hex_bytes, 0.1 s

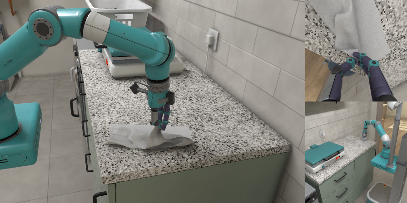R 37 415 654, 9 99 9, 49 -12 86, 0, tips 0 0 121, 10 -1 123, -10 2 123. Camera 747, 2 46 89, 100 -4 0

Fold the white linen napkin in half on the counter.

83387B80487D7FC744FED800800800800800800800800800
